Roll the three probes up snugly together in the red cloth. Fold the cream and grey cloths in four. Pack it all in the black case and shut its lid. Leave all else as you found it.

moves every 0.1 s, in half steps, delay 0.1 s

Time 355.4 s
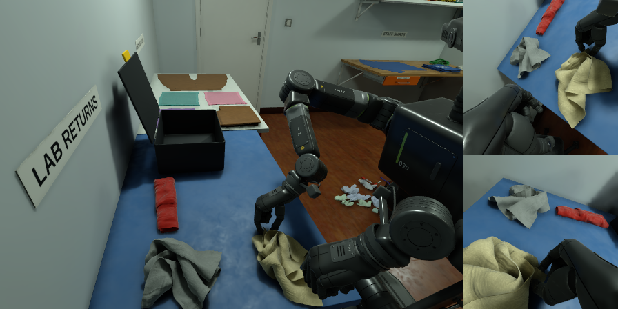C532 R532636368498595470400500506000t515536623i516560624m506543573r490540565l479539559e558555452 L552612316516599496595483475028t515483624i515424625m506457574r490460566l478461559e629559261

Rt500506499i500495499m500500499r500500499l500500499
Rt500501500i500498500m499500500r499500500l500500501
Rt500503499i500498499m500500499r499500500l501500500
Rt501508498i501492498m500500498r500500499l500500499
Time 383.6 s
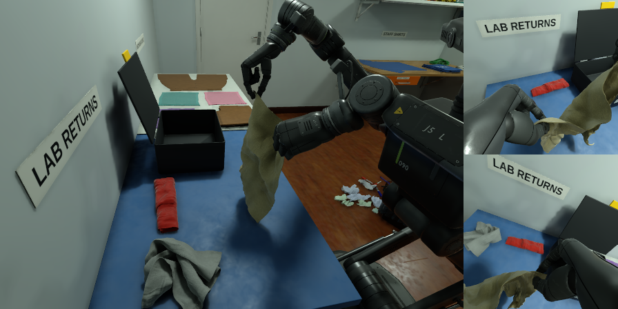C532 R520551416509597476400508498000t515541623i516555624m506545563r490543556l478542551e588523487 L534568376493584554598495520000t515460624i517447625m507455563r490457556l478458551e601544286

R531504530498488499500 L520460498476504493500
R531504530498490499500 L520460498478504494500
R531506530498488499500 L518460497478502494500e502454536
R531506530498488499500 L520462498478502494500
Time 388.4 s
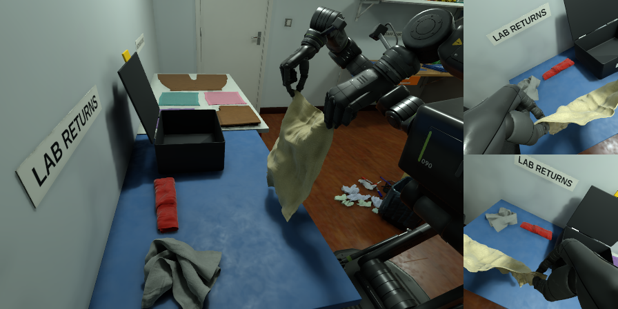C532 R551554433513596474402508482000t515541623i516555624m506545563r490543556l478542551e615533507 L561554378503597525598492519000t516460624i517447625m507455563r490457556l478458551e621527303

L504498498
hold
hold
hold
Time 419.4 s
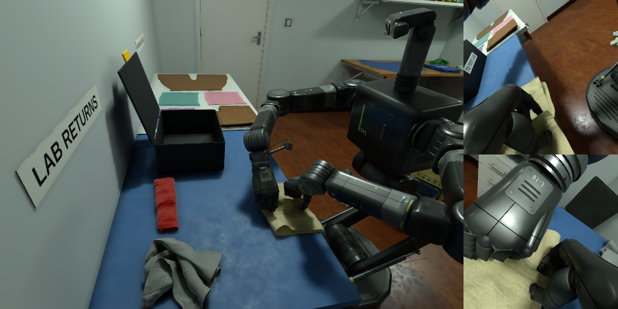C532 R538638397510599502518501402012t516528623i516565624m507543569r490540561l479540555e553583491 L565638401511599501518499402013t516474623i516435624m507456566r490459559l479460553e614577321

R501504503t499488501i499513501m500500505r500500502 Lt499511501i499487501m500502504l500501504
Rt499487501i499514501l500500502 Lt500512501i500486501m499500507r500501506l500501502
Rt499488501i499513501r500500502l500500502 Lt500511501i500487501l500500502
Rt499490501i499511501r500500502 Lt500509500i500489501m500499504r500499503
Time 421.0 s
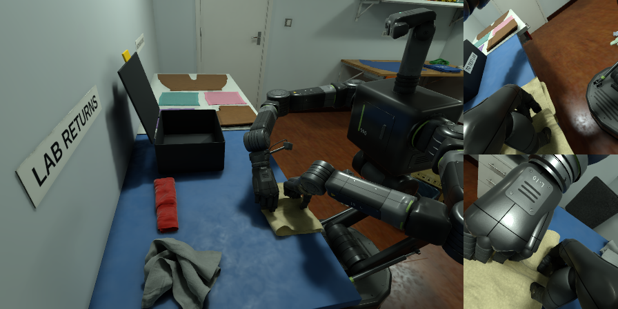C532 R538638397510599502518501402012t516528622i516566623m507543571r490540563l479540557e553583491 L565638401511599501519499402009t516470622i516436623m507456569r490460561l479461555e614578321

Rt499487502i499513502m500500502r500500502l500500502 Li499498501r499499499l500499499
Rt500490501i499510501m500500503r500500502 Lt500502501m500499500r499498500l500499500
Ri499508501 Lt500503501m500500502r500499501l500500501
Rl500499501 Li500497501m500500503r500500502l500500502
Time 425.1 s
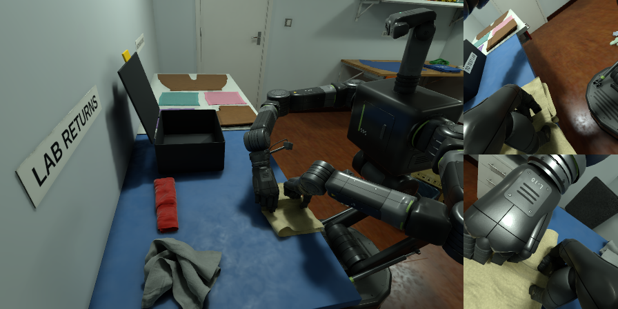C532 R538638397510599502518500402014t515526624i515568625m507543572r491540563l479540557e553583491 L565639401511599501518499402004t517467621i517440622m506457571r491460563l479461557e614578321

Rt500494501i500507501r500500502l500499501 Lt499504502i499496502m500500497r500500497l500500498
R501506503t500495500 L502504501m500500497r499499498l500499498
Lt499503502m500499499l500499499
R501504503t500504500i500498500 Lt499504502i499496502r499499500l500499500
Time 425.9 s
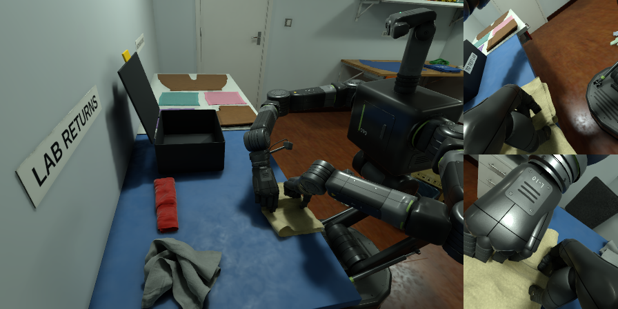C532 R538638397510599502518501402011t516529623i516566624m507544572r490540564l479539558e553583491 L565638401511599501519499402006t516468623i516438624m506456569r490460561l479460556e614578321

Rt500503500i500498500m500500497r500500497 Lt499510501i499490501m500500502l500500502
Rt499498501i499502501m500500497r500500497l501501498 Lt499509501i499491501m500500502
R501504503t499497502i499504502m500500497r500500497l500500498 L502504501t499507501i499492501m500500502
Rt499496502m500500497r500501498l500501498 Lt499506501m500500502l501500501
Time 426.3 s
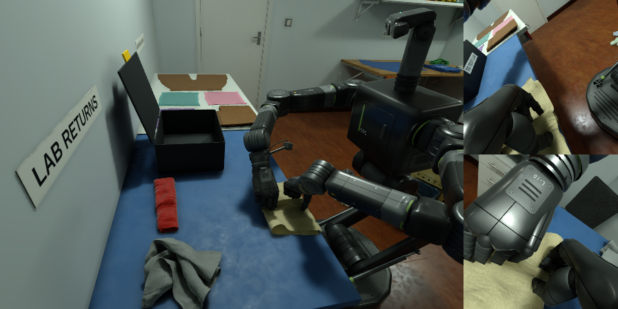C532 R538639397510599503518501402000t516537622i517558622m507544568r490540560l480539555e553583491 L565638401511599501518499402020t515477624i515430625m506456572r490460566l478461559e614578321

Rt499496502i499504502m500500499r499502499 L502504501t499500500i499496501
Rm500500501r499502501l500501501 Lt500490498i500507499m500500499r500499499l501500499
Rm500500503r500501502l500500502 Lt501483497i501514498m500500497r500500497l500500497
Rm499500504r500500503l500499503 L502504501t501482496i502517496
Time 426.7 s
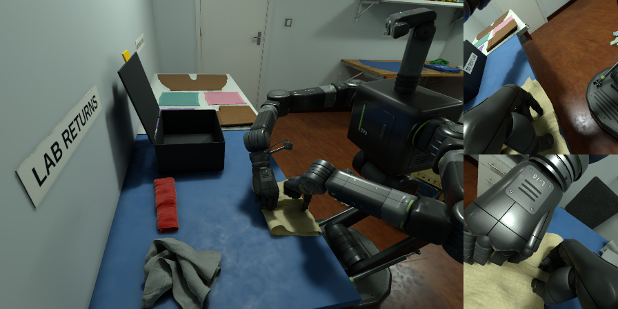C532 R538638397510599502518500402000t516536623i516560624m507544566r490541559l479540553e553583491 L565638401511599501518499402021t515478624i515427625m507456574r490460566l479461559e614578321

Rt499496501r500499503 Li502512497m500500497r500500497l501500497
R501504503t499495501i499504501m500500502 Lt500496499i500504499m500500497r500500497
Rt499492501i499506501m500500502r500500502l500500502 L502502501t500502501i500498501m500500497l501499498
Rt499490502i499509502m500500502r500500502 Lt500504502i499496502m500500497r500500497l500500498
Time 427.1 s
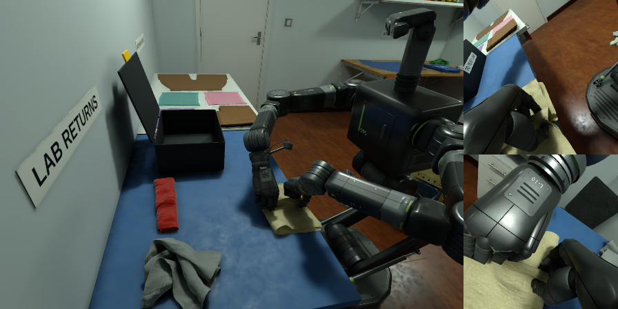C532 R538638397510599502518500402001t516536623i516560624m506544570r490541562l479539556e553583491 L565639401511599501518499402000t516462621i517442622m507456569r490460562l479461555e614578321

Rt499490501i499509501m500500502r500500502l500500502 L502504501t500505502i499495502m500500497l500499498
Rt499491501i499508501m500500502r500500502 Lr500499499
Rt499492501i499507501m500500502l501500501 Lt499504502i499495502m500500501r500498500l500500501
Rt499493501i499506501m500500502 Lt499505502m500500503r500499502l500500502
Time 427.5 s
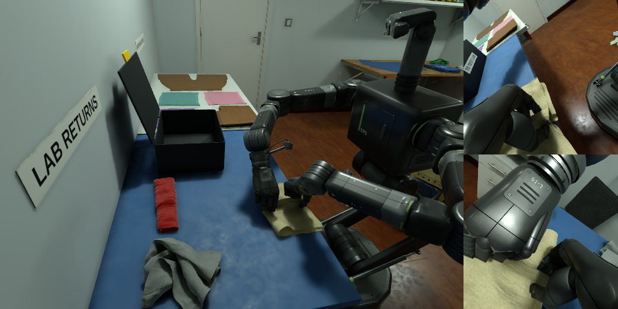C532 R538638397510599502518500402013t515527624i515567625m506543572r490541565l478539559e553583491 L565639401510599501518499402000t516463622i516441623m507456566r490460559l479459553e614578321

Rt499494501i499506501 L502504501i499495502m500500504l500501503
Rt500499501i500502501 Li499495502m500500502r500500502
R500504504t500505500i500497500 Lt499507502i499494502m499500502r500500502
Rt501512498i501491498m500500497r500500498l500500498 Lt499509501i499492501m499501504r500501504l500500502
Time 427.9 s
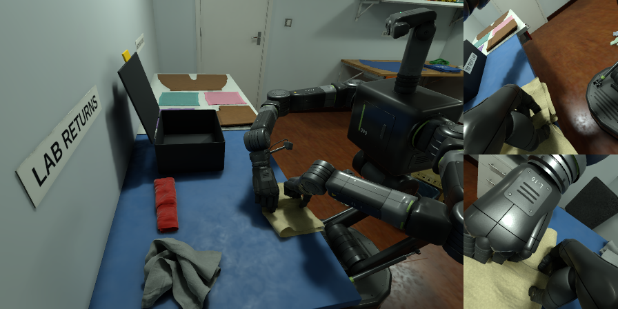C532 R538638397510599502518500402017t515524624i515569625m506543574r490541566l479539559e553583491 L565638401511599501519499402002t516465623i516440624m507456569r490459561l479460556e614578321

Rt501516496i502485496r500500497 L502504501t500509501i499492501m500500505
Rt500510498i501491498m500500497l501500497 Lt500509501i499492501m500500502l500500502
Rt500502499i500499500m500500497r500500497 Lt500508502i499492502m500500501r500500501l500500502
R502502501t499498501i499503501m500500497r500500497l500500498 Lt500508502m500500501
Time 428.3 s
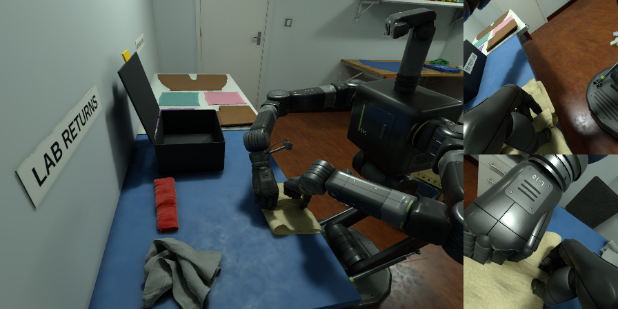C532 R538639397510599503518501402000t516537622i517558623m507543571r490541563l479539557e553583491 L565638401511599501518499402010t515471623i516436624m506457574r490460565l478460558e614578321

Rt499497501i499504501m500500497l500500498 L502504501t499507501i499493501
R501504503t499496502i499504502r500501498l500501499 L502504501i499494501
Rr500501500 Li499494501
Ri499503501m500500501r500500501l500500501 L502504501
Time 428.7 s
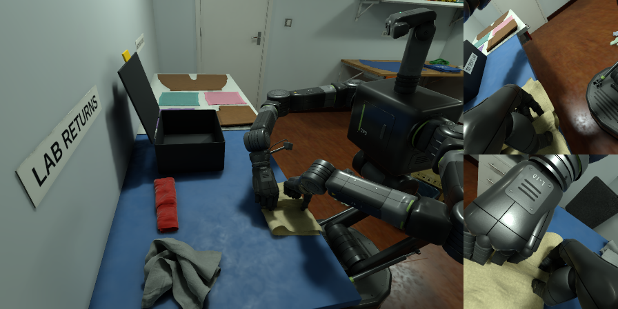C532 R538638397510599502518501402000t516536623i516560623m507544568r490541560l479540554e553583491 L565638401511599501518499402017t515476625i515432625m506457574r490460566l478460559e614578321

R501506503m500500502r500500502l500500502
Rm500500503r500500502l500499502 Lt500501500
Rr500500502 Lt499500500
Rm500500502l500500502 Lt500499500i499497500
Rr500500502 Lt500495499i500504499m500500499
Rm499500502 Lt501489498i501510498m500500497r500499498l501500498
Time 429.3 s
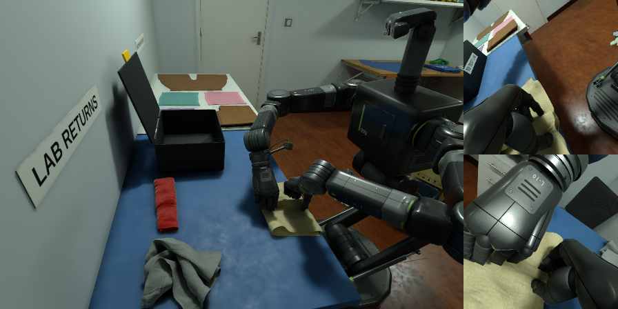C532 R538638397510599502518501402001t516536623i516560624m507543571r490541563l478540557e553583491 L565638401511599501518499402019t515477625i515431625m506457574r490460566l478460559e614578321

Lt501483496i502516496r500500497
Rt499495501i499503501 L502502501t501485496i502515496m500500497l501500497
R501504503t499493501i499505501m500500502r500499501l500499501 Lt501489497i502510497m500500497r500500497
R500502504t499492501i499506501 Lt500496499i500504499m500500497r500500497l500500498
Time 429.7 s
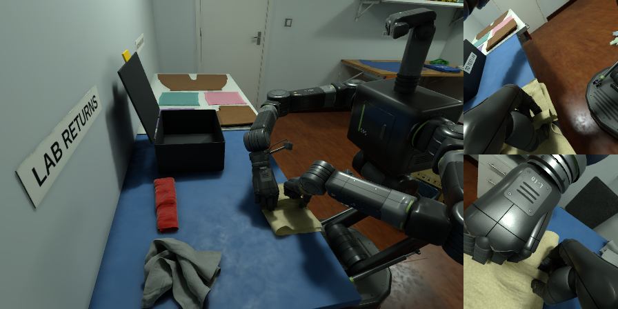C532 R538638397510599502518501402002t516535623i516561624m506543572r491541564l478540558e553583491 L565639401511599501518499402000t516463621i517445622m507457571r491460563l479460557e614578321

Rt499492501r500500501 L501500503t500499501i500500501m500500497l500500498
R501502505t499493501i499505501l501500501 Lt500501501i500499501m500500497r499500497l500499498
Lt500502501i500498501m500500497l500499498
R501502503t500495501i500504501 L502502501i499498501m500499498r500499499
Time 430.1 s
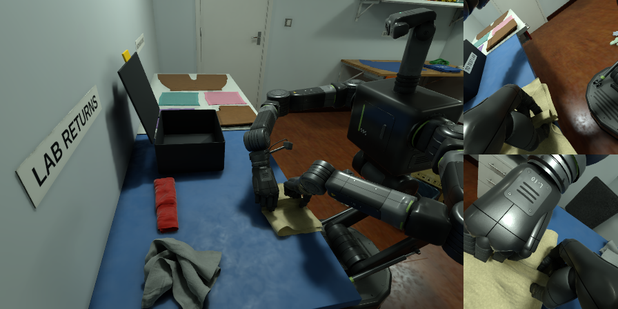C532 R538638397510599502518501402011t515528624i515565625m506543574r491541566l479539559e553583491 L565638401511599501518499402000t516463622i517444623m507456567r490460559l479460554e614578321

Rt500500501i500501501 Lt499503501i499498501m500499500
Rt500506499i500497499l500500499 Lt499504501i499496501m500500502r500499501l501500501
R501502503t501513497i501489497m500500497r499500497l500500498 Lt499506502i499494502m500499504r500500504l500500502
Rt501518495i502484495l500500497 Lt500506502i499492502m500501507l500501505
Rm500500497r500500497 L502502501t500504501i499495501m499501507r500501506l500502505
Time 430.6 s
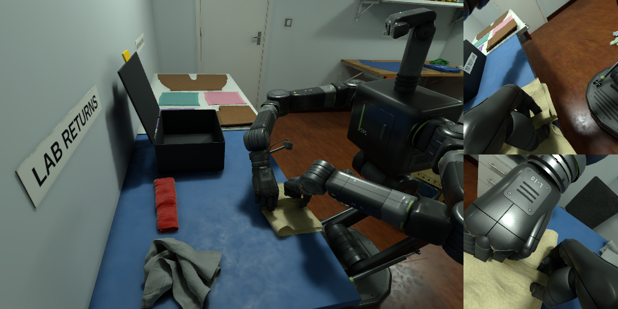C532 R538638397510599503518501402005t515533623i516561624m506543573r490541565l479539559e553583491 L565638401511599501518499402001t515465623i516443624m507456568r490459560l479459554e614578321

Rt500509497m500500497r500500497l501501497 L502502501t499503501i499495501m499500502r500500502l500500502
Rt500509497i501492498m500500497 Lt499503501m500500502r500500502l500500502
R502500501m500500497r500500497l501501498 Lt499501501m500500501
Rt501508498i501493498m500500497l500500498 L502502501t500495499i500503499m500500499l501500500
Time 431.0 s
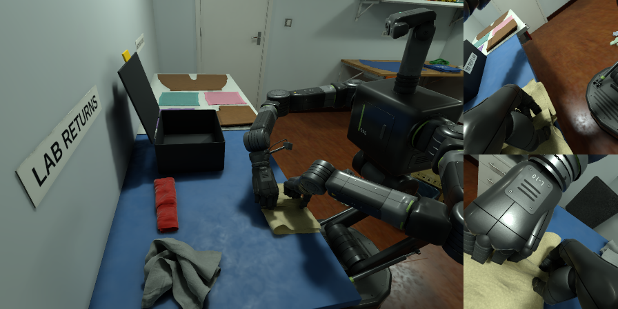C532 R538638397510599503518501402000t516539622i516556623m506543569r490541561l479540555e553583491 L565638401511599501518499402004t515467624i516439624m506456573r490460565l478460558e614578321

R501502503t500505499i500496499m500500497r500501497l500500498 Lt501489497i501509497m500500497r500500497l501500497
Rt500503500i500499500m500500497l500500498 L502500501i502510497m500500497
R502502504t500501500i500500501m500501498l500501499 L501500503t501494498i501505499m500500497
Rt500500501i500501500r500501500 L501500503t500497499i500502500m500500497r500500497l500500498
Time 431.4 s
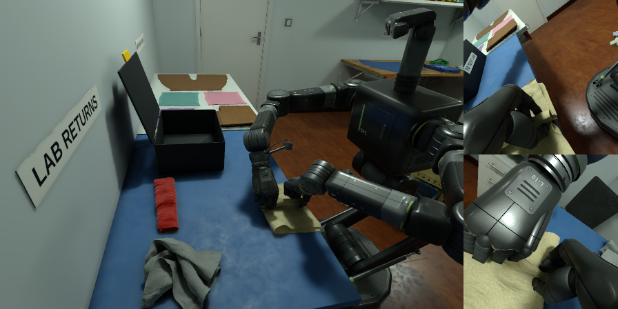C532 R538638397510599503518501402000t516538623i516556624m506543565r490541558l479540553e553583491 L565638401511599501518499402000t516461623i516444623m506457571r490460563l479461557e614578321

Rt500499500i500501500m500500502r500501501l500500501 Lt500499500i500501500m500500497l500500498
Ri500502501m500500503r500500502l500500502 Lt500500501i500499500m500500497r500500497l500500498
Rt500499500m500500504r500499503l500499503 L502502501t500501501i500498501r499499499l500499498
R502502501t499498501i499502501m500500502l500500502 Lt500499500i500500501l500499500
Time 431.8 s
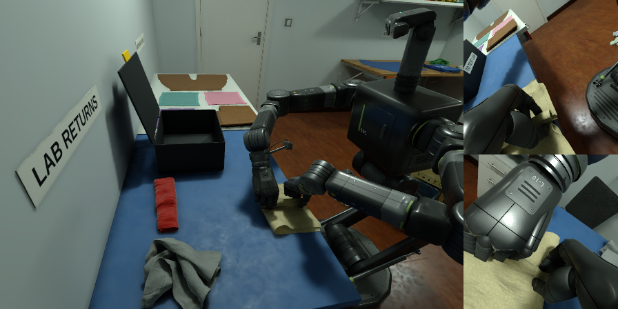C532 R538638397510599503518501402000t516538623i516556624m506544567r490542559l478541554e553583492 L565638401511599501518499402000t516462623i516443624m506456567r491460560l479460554e614578321

Rm500500502r500500502l501499502 L502502501t500495498i500505499r499498500l500499500
Rt499498501m500500506r500499505l501499505 Lt500493498i501507498m500499499r500499499l500499499
R501502503t500504499i500497499m500500505l501499504 Lt501488496i502512496m500499498r500499498l500499498
Rt501510497i502491497m500500501r499500500l500501500 Lt501487495i502513495m500499498r500499498
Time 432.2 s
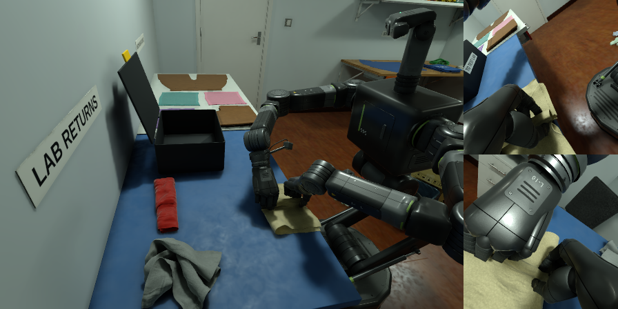C532 R538638397510599503518501402000t515537624i516557625m507544572r490540564l479539558e553583491 L565638401511599501518499402000t516461623i516444624m506456566r490458559l478459553e614578321

Rt501514495i502486495m500500497r500500497l500500497 L502500501m500500498r500499498l500500498
Rr500500497l501500497 Lm500500498r500499498
Rt501514495m500500497r500500497l501500498 Lt501487495
Rm500500497r500500497l501501498 L502502501
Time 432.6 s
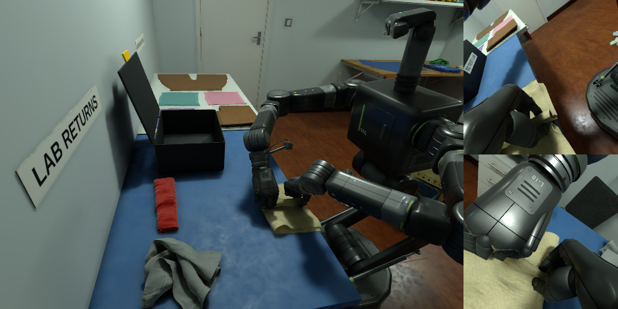C532 R538638397510599503518501402000t516539623i516555624m507544570r490540562l479539556e553583491 L565638401511599501518499402000t516461623i516444624m506455564r490457557l478459551e614578321

Ri502487495m500500497l500500498
Rm500500497r500501497l500500498
Rm500500497l500500498
Rm500500497r500501498l500501498
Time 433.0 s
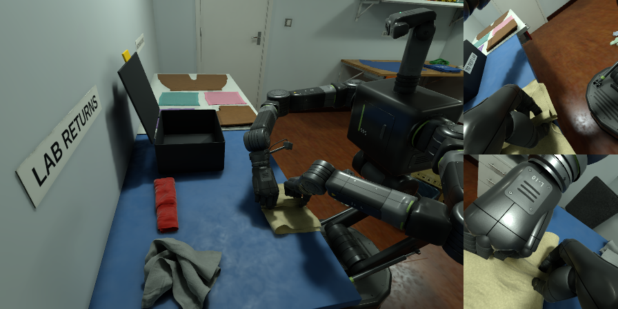C532 R538638397510599503518501402000t516539623i516555624m507544566r490541558l479540553e553583491 L565638401511599501518499402000t516461623i516444624m506455563r490457556l478459551e614578321

Rt501515495m500500497
Rm500501498r499501499l500501499
Rl500501499
Rr500501499
Rr500501499
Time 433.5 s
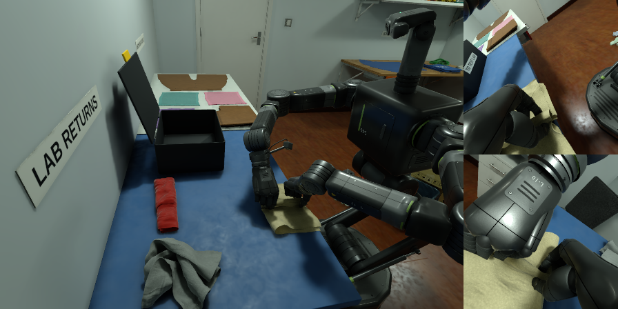C532 R538638397510599503518501402000t516539624i516555624m507545563r490542557l478541552e553583491 L565638401511599501518499402000t516461623i516444624m506455563r490457556l478459551e614578321

hold
Rt501515494
R501498503 L501498503
R501492503 L501492503
R501486503 L501484503
R501482503 L501480503
R502480501 L501480503497500501500
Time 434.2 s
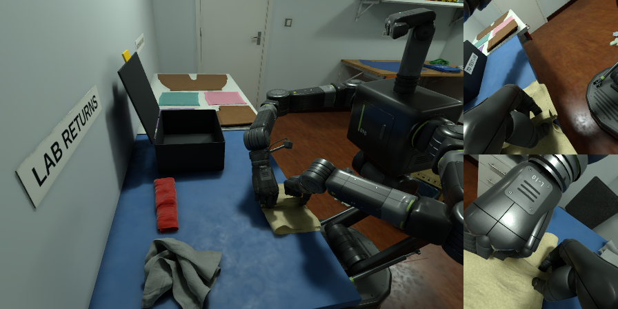C532 R538637397510599503518501402000t515539624i516555624m507545563r490543556l478542551e553583492 L565637401511599501518499402000t516461623i516444624m506455563r490457556l478459551e614577321

R502480501i502486494 L502482501
R502478501 L499478502
R499472502 L496470502
R495464501 L493464503
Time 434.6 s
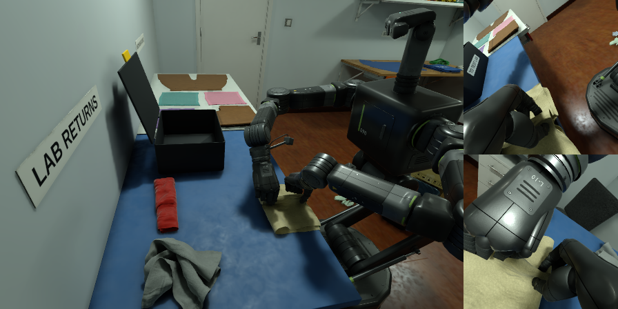C532 R538633397510599503518501402000t515539624i516555624m507545563r490543556l478542551e553581492 L565633401511599500518498402000t516461623i516444624m506455563r490457556l478459551e614576321

R492462502 L495464501
R495462501 L496464502
R496464500 L496464502
R496464500 L493462503
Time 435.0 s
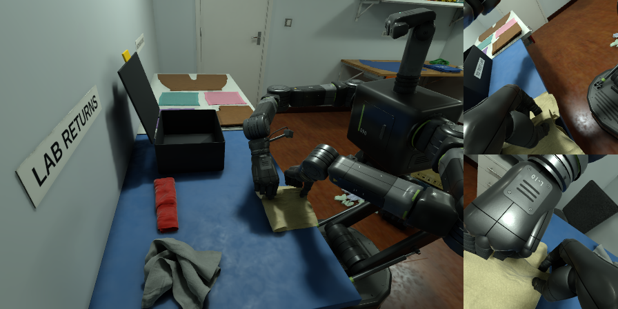C532 R536626397510599503518501402000t515539624i516555624m507545563r490543556l478542551e552578491 L563626401511599500518498402000t516461623i516444624m506455563r490457556l478459551e613574321

R495464501 L493464503
R495464501e500476493 L495464501e493482503
R495462501 L495464501e496480502
R493462503 L495462504
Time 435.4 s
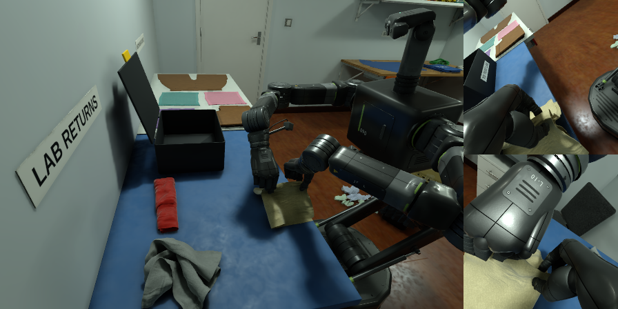C532 R535620397510599503518501402000t515539624i516555624m507545563r490543556l478542551e552574491 L562619401510599500518498402000t516461623i516444624m506455563r490457556l478459551e612571322

R493462508 L495462509
R492464509 L493462512
R493462512 L493464512
R493462512 L493464512
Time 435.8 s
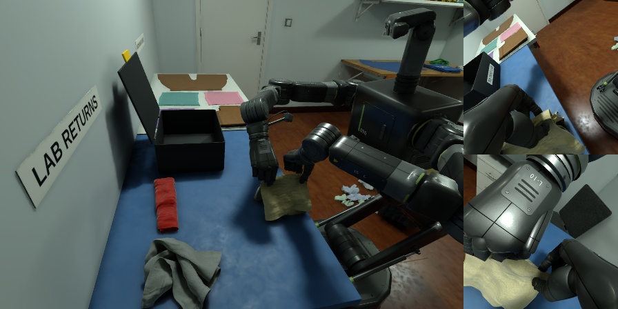C532 R533613398510599503518501402000t515539624i516555624m507545563r490543556l478542551e552570490 L560612402511599500518498402000t516461623i516444624m506455563r490457556l478459551e611568323

R493462512 L493462512
R494464510 L495462513
R494464510 L495464513
R495470509 L497470510
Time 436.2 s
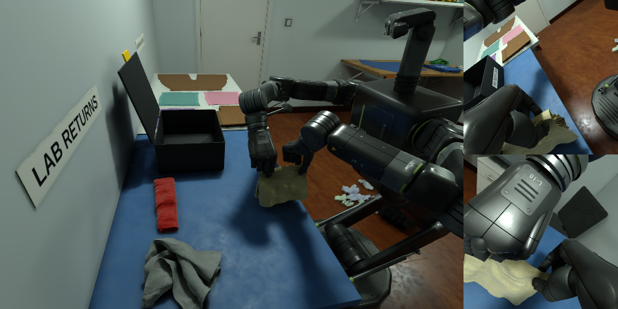C532 R532606399510599503518501402000t515539624i516555624m507545563r490543556l478542551e552567491 L559606404511599500518498402000t516461623i516444624m506455563r490457556l478459551e609565324

R497482505 L499482506
R501494503
hold
hold
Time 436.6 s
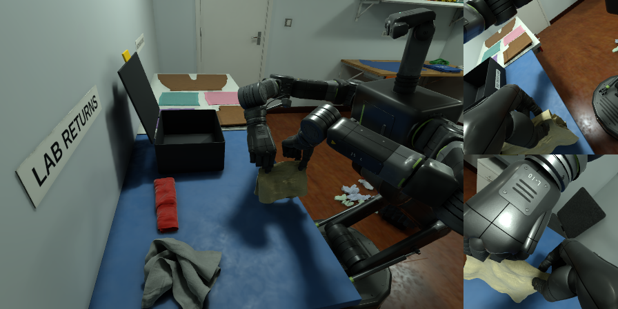C532 R531603400510599503518501402000t515539624i516555624m507545563r490543556l478542551e552565491 L558603405510599500518498402000t516461623i516444624m506455563r490457556l478459551e607563325

hold
hold
hold
R502498504 L502498504
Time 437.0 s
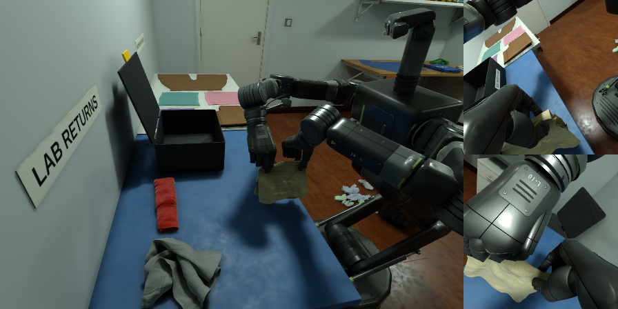C532 R531603400510599503518501402000t515539624i516555624m507545563r490543556l478542551e552565491 L558603405511599500518498402000t516461623i516444624m506455563r490457556l478459551e607564325

hold
hold
hold
hold
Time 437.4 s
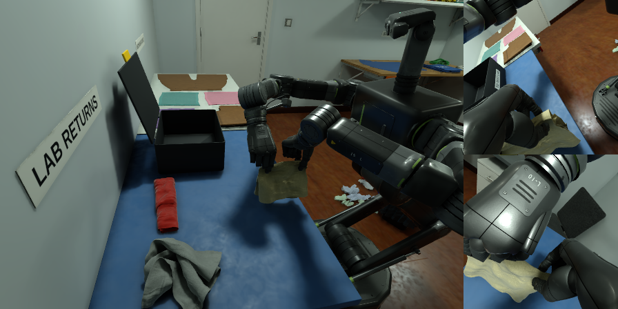C532 R531603400510599503518501402000t515539624i516555624m507545563r490543556l478542551e552565491 L558603405511599500518498402000t516461623i516444624m506455563r490457556l478459551e607564325

hold
hold
hold
hold
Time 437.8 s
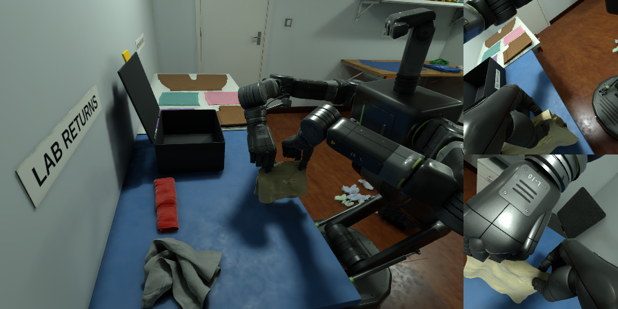C532 R531603400510599503518501402000t515539624i516555624m507545563r490543556l478542551e552565491 L558603405511599500518498402000t516461623i516444624m506455563r490457556l478459551e607564325

hold
R499504513492500498500 L499506513492500498500e487488511
R497512524486500496500 L497512524485500498500
R496518535480500495500 L497518533479502497500
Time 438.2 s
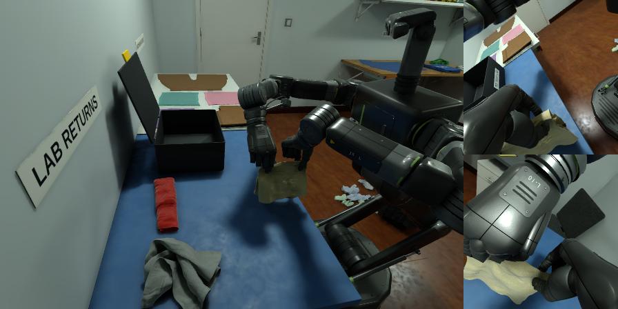C532 R531604401511599500518498402000t515539624i516555624m507545563r490543556l478542551e552566492 L558604406511599498518495402000t516461623i516444624m506455563r490457556l478459551e607563326

R497518533479500497500 L497518533479500497500
R496518530479500497500e500534551 L496518530479500497500
R497518528480500498500 L497516528480500498500
R496516530483500497500 L497514528485500498500
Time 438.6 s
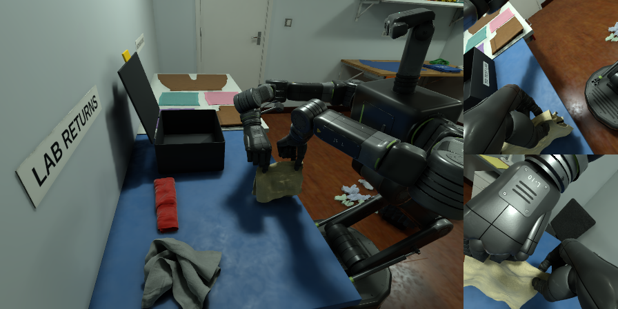C532 R530608406513598486518484403000t515539624i516555624m507545563r490543556l478542551e551573503 L557608412514598483518481403000t516461623i516444624m506455563r490457556l478459551e599559333

R496514530487502499500 L498514531487500499500
R496512530488502500500 L498512531488500500500
R499510530490500501500 L498512531490502501500
R498512531491500499500 L496512530490502501500
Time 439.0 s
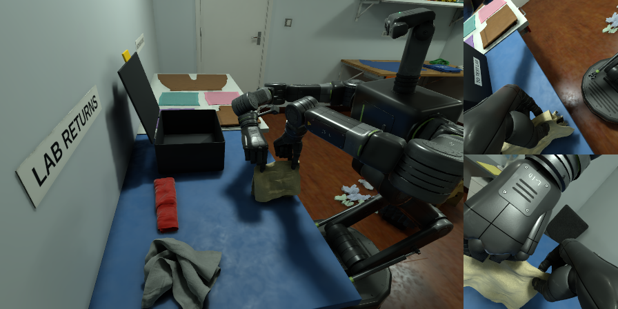C532 R529611412514596477517475405000t515539624i516555624m507545563r490543556l478542551e552579511 L556611417515596475518472406000t516461623i516444624m506455563r490457556l478459551e593557340

R496512530491500499500 L496512530490500501500e477486535
R496512530488500500500 L497512528490500501500e476490537
R496512530488500500500 L497512528490500501500e478490538
R497514528490500501500 L499512530488502500500
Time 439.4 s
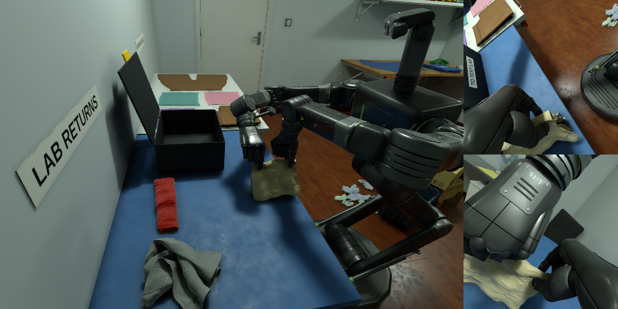C532 R528613417514595470517468407000t515539624i516555624m507545563r490543556l478542551e554584518 L555613422514594468517466407000t516461623i516445624m506455563r490457556l478459551e588555347

R497512528490500501500 L498512531488500500500
R498516531491500499500 L498516531490500501500
R496516535491502499500 L496516535493502500500
R495516536491502499500 L496516535493502500500
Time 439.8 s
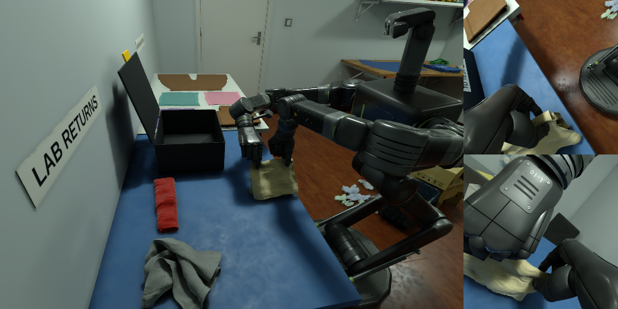C532 R527616423513592464517462409000t515539624i516555624m507545563r490543556l478542551e557589524 L554616428514591461517459410000t516461623i516445624m506455563r490457556l478459551e584554355

R496516535490502501500 L495516536490502501500
R496516535490500501500e515518530 L496518535490500501500
R496518535490500501500 L497518536490500501500
R496518535491500499500 L496518535492502502500t501486495
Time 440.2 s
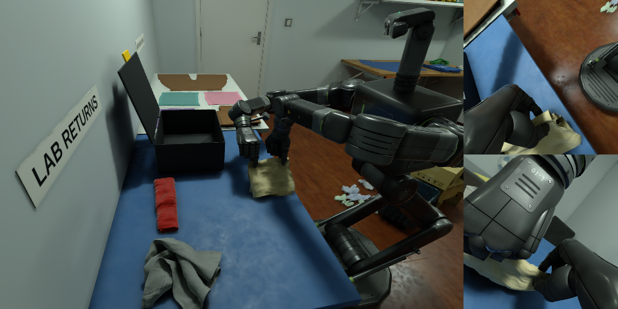C532 R526620430513590458516456411000t515539624i516555624m507545563r490543556l478542551e560593530 L553620435514589456516454413000t516461623i516445624m506455563r490457556l478459551e579555364

R497516533493502500500 L497514533492502502500
R498508522 L499508521
R500502507497500501500 L500502507e497494517
Le501494503
